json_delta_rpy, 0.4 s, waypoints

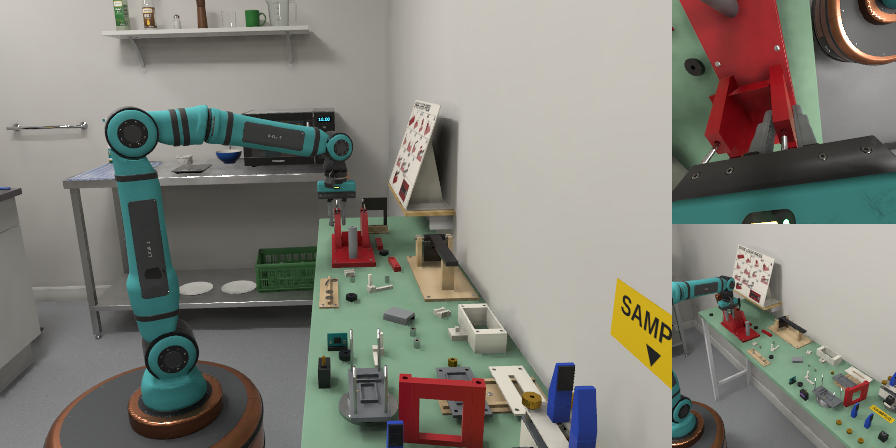R 491 287 85, 0 0 -100, -98 -18 0, 25. Camera 761 -1204 490, -17 95 -26, 98 17 -3

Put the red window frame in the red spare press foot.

{"arm": {"position": {"x": -0.1, "y": 0.3, "z": 9.8}, "grip": 0.25}}
